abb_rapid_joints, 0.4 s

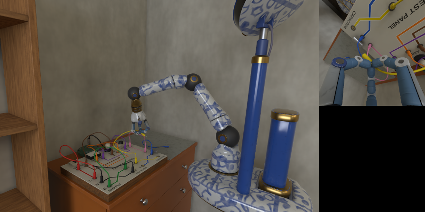R joints 11 36 50 86 -41 82 29, 527 120 1078, 2 -27 -96, 96 28 -6, 4, tips 0 -11 130, 9 3 132, -9 3 132. Torso joints 572. Base. Camera -158 940 1439, 55 -81 -18, -82 -57 4
MoveAbsJ [11.3,35.9,50.4,85.9,-40.8,81.8,28.9], vmax, fine, tool0;
g_MoveTo 3.6;
Set_thumb [0.0,-10.7,129.7];
Set_index [8.7,3.3,132.4];
Set_middle [-8.7,3.4,132.3];
Set_torso [572.3];
Set_base [0.0,0.0,0.0];

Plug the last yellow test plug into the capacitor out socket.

MoveAbsJ [16.5,29.4,48.9,93.1,-35.1,75.0,41.2], vmax, fine, tool0;
g_MoveTo 0.0;
Set_thumb [0.0,-10.0,129.5];
Set_index [-0.3,-0.4,127.2];
Set_middle [0.3,-0.1,127.2];
Set_base [0.1,-0.1,0.0];
